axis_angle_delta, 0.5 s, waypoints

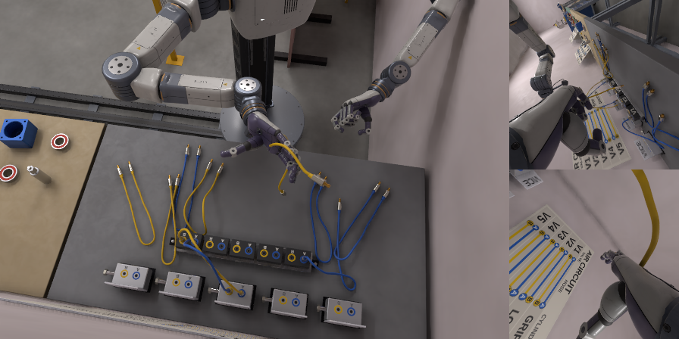R 660 -272 414, 70 -67 23, 68 73 7, 96, tips 15 -36 107, 21 129 108, 4 130 109, -13 130 105, -29 120 89. L 561 64 178, 84 -48 -26, 49 87 0, 24, tips 16 -20 107, 17 -75 108, 6 -43 74, -10 -40 66, -21 -39 60. Base. Camera 962 -377 1184, -36 12 -92, 34 94 -1

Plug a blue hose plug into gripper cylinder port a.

right position: 0.9 0.5 4.7; rotation: -0.01 -0.85 0.53 10.3; thumb: 0.0 0.0 0.0; index: 0.0 0.1 -0.1; little: -0.1 0.3 -0.3
left position: 0.0 0.0 0.0; gripper: 2.4; thumb: 0.0 0.0 0.0; index: 0.0 0.1 0.0; middle: 0.0 0.0 0.0; ring: 0.0 0.0 0.0; little: 0.0 0.0 0.0
